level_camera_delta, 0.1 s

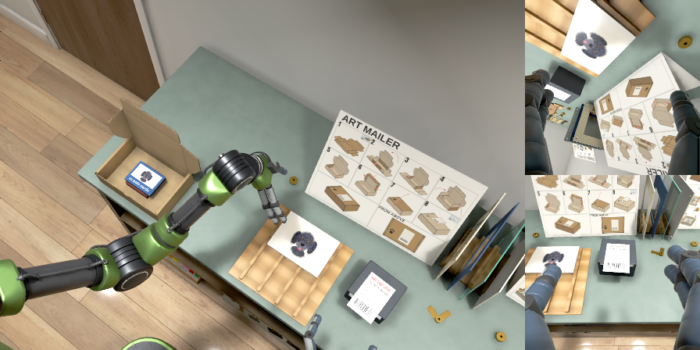R 175 1166 174, 53 41 74, 83 -8 -55, 116, tips 0 -67 145, 12 66 146, -12 66 146. L 45 1216 544, 47 87 -16, 10 13 99, 126, tips 0 75 145, 12 -74 146, -12 -74 146. Base. Camera 2207, 0 90 44, 100 0 0

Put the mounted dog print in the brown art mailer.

R500500500500500500499t500500500i500500500m500500500 L513516476510517515500t500499500i500500500m500501500 B500500500
